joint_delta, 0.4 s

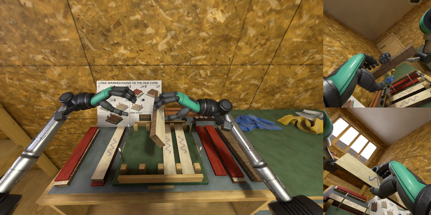R joints 39 25 -20 101 120 -64 -57, 455 2 653, -2 87 -50, -1 50 87, 41, tips 15 19 125, 21 75 125, 4 75 125, -12 75 121, -28 71 110. L joints 43 38 -16 88 134 -76 -64, 493 128 656, 0 -85 -53, 0 53 -85, 56, tips 15 -12 124, 21 -82 126, 4 -83 126, -13 -83 121, -28 -85 109. Torso joints 274. Base. Head 0 26. Camera 135 0 871, 85 0 -52, 0 -100 0

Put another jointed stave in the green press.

R599538400485396473583485t501543483i499475493m501486496r500494499l500500500 L555570447481417428520499t500500500i500500500m500500500r500500500l500500500
